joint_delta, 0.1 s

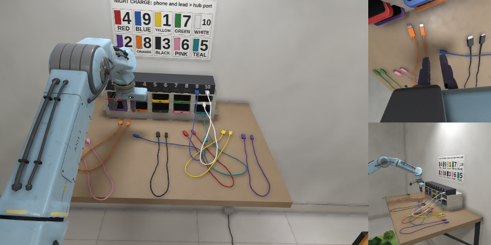R joints -19 55 0 60 -19 67 -17, 712 227 106, 13 4 -99, 31 -95 0, 19. Torso joints 537. Camera 15 -242 609, 78 27 -56, 36 -93 5

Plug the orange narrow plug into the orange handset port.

R499508501492502495504500
